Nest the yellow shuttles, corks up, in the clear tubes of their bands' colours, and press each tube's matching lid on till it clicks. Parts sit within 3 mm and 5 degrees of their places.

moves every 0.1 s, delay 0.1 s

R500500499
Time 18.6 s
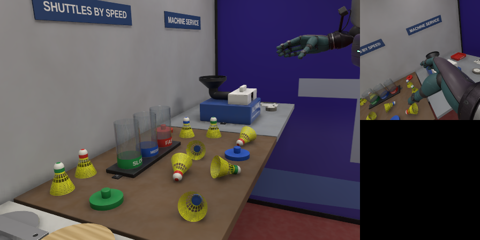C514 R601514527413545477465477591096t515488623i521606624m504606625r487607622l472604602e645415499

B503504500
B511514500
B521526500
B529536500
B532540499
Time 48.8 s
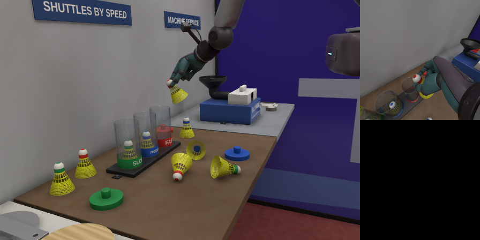C514 R490534506436577495484493598012t515527624i515565626m507544569r490541561l478541555e559417462

R462506502492507517500
R473509501494505512500
hold
hold
hold
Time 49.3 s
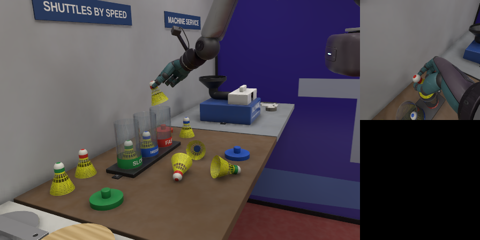C514 R477536507423563494492500600012t515527624i515565626m507544569r490541561l478541555e555425467

hold
hold
hold
R500500499
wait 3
R502506499501499500500
R502512499502499499500
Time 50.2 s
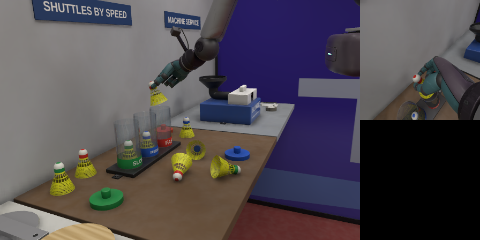C514 R476536506423563494492500600012t515527624i515565626m507544569r490541561l478541555e554426467

R502518499
R500520499
R500522499
R501521499
R505519500500500498500
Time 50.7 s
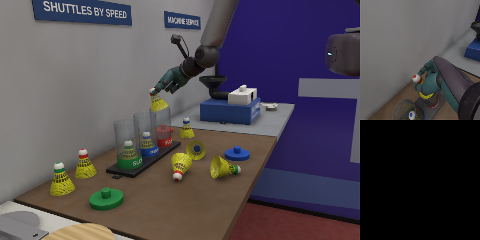C514 R476542506423564494492499600012t515527624i515565626m507544569r490541561l478541555e551431469

R509517500501500495500
R513515501501500491500
R513514500501500487500
R510512500501500486500
R506510500501500486500t500503500i500497499
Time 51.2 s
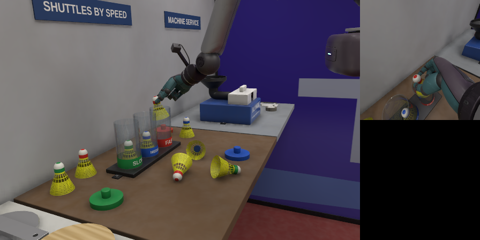C514 R479550506428570495491498600012t515528624i515564626m507544569r490541561l478541555e549434469

R503508500t500499500i500501500
R501506500t500497500i500503500
Rt500495500i500505500
R501501500500500499500i500507500m500500501r500500501l500500501
Rt500498500i500504500m500500502r500500502l500500502
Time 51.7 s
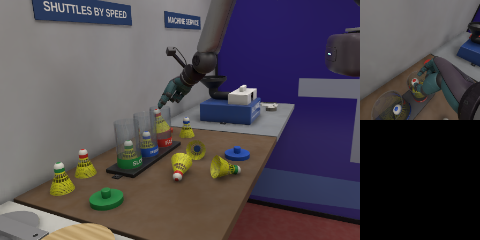C514 R481554507437578495491499600014t515526624i516565625m507544569r490541561l478541555e546434464

Ri499502500m500499503r500499503
Ri499500500m499500504r500499503
Rm499500502r500500502l500500501
Ri500499500m500500502r500500502
hold
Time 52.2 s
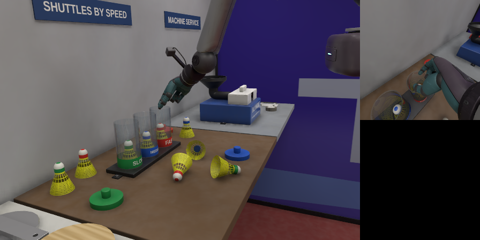C514 R481554507438578495491499600018t515524624i515570626m506544573r490540564l478540558e546434464

Rl501499501
R502498499
R504490497
R509483492l501499501
R521486479500499500500
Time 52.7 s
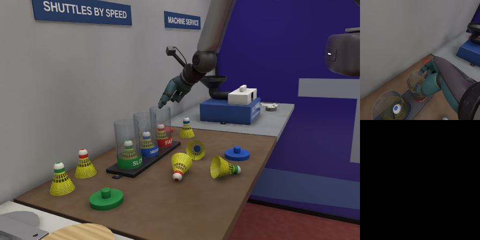C514 R481552506438578495491499600017t515524624i515569626m507543574r490540566l479539559e546434463

R535495465500497499500t500496500i500504500
R545507455500496499500
R549513451500496499500t500497500
R551518449500496499500
R551520449500496499500
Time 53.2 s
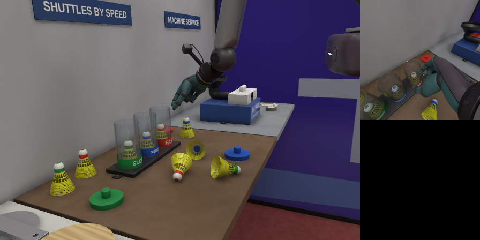C514 R496553492439579494488498599023t515521624i515573626m507543574r490540566l479539560e549428462

R550522449499496499500
R550523449499496499500
R550524450499496499500e481532499
R550524450500496499500
R549525450500495499500
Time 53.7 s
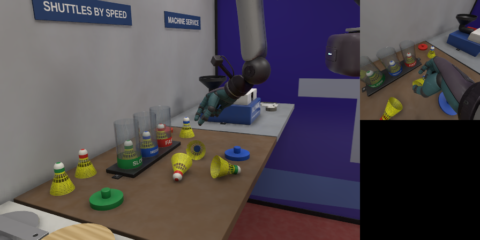C514 R515562472441580490482499598023t515521624i515573626m507543574r490540566l479539560e544435462

R549526450500496499500
R548527451499496499500
R547527453499496499500
R540525459
R532522467500497499500
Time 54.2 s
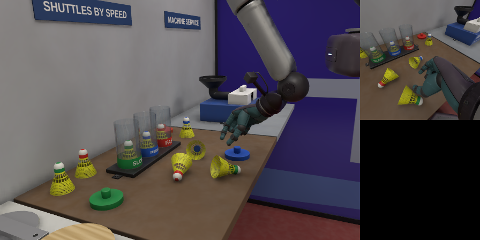C514 R534572453443581487477500597023t515521624i515573626m507543574r490540566l479539560e535456461

R520515479
R511508489500499500500
hold
hold
hold
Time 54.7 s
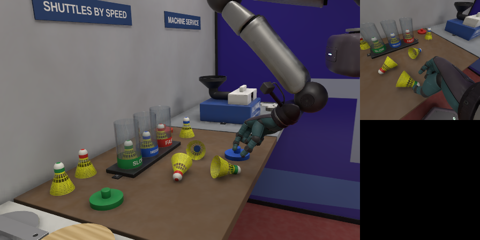C514 R540577446443581486475500597023t515521624i515573626m507543574r490540566l479539560e532471458

R501500500
R500502500
R498513500
R495526499
R493535498
R493537498t500505500i500494500
R495529498
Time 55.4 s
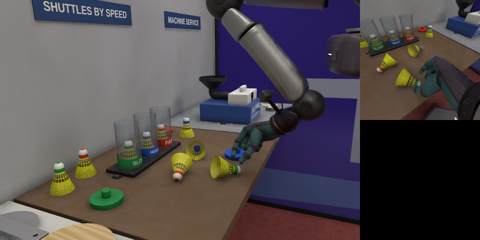C514 R539583446443581486475500597023t515521624i515573626m507543574r490540566l479539560e531476458

R497518499t500505500i500494500
Rt500504500i500494500
R500503500t500504500i500494500
Rt500499500i500498499
Rt500504499i500495498m500500499r500500499l500500499
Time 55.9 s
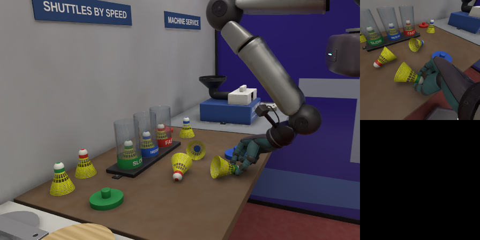C514 R537591446443581486475500597013t515526624i515565626m507543574r490540566l479539560e531483457

Rm500500497r500500497l500500498
Rt500506499l500500497
R501498500t500505499m500500497r500500497
R498490501502499499500m500500497l500501498
R495480502504497497500r500501498
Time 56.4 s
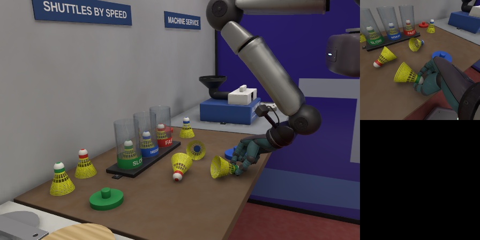C514 R537591446443581486475500597012t515526624i515564625m507544571r490540563l479539557e531483457

R488470503508494493500
R481465504512491490500
R476462504515488488500
R472462505516487487500
R470463505517487486500
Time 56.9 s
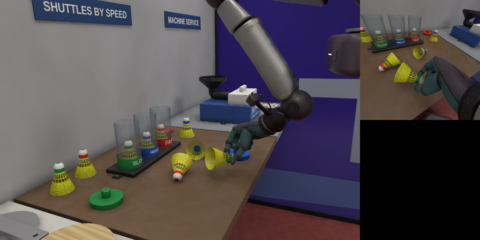C514 R532581447452587491467492594012t515526624i515564625m507544569r490541561l478540556e529467452

R468464506517487486500
R467466506517487486500
R466467507517487486500
R465468506517486486500
R464468507517486486500
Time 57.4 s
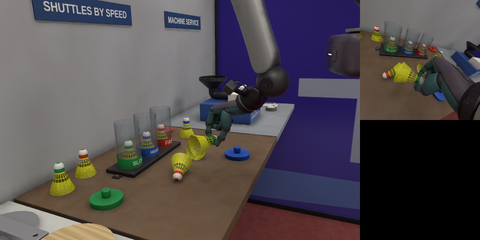C514 R520568450470595505448479583012t515526624i515564625m507544569r490541561l478540556e532442440

R464469507517486486500
R463470507517487487500
R463471507517487486500
R463472507517487486500
R462473507517486486500
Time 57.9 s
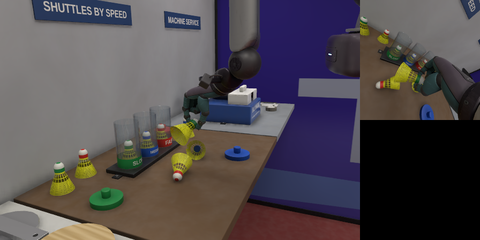C514 R506556453485596523430473566012t515526624i515564625m507544569r490541561l478540556e538426427

R462473507517486486500
R462474508517486486500
R462475508517487486500
R461477508517487487500
R461478507517486487500
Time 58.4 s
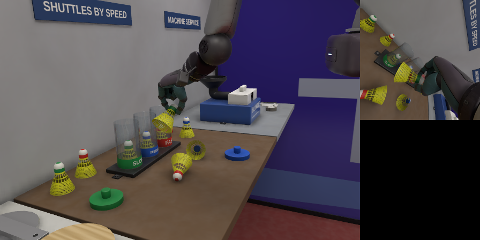C514 R491546457497590543414476545012t515526624i515564625m507544569r490541561l478540556e542421418

R460479508517486486500
R460480509517486486500
R459482509517486486500
R459484509517486486500
R459488509517486486500
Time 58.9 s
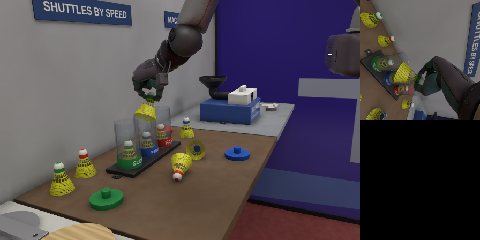C514 R476538460503578563404485524012t515526624i515564625m507544569r490541561l478540556e542422412

R459492509516487487500
R464500509514489489500
R471505507511492492500
R482506505507495495500
hold
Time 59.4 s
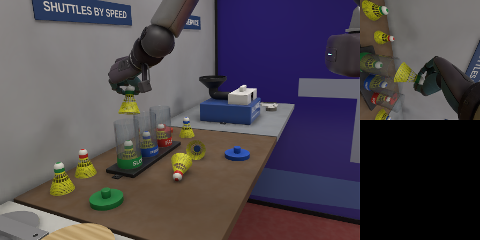C514 R460535464504563578400498506012t515526624i515564625m507544569r490541561l478540556e537429410

hold
R500500501500499500500
R501499501
hold
R501500501
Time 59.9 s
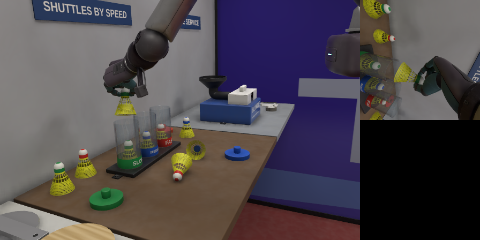C514 R457536464503560580400500504012t515526624i515564625m507544569r490541561l478540556e535432410

R502506502
R502513503499500501500
R502518503
R501521503
R501522502
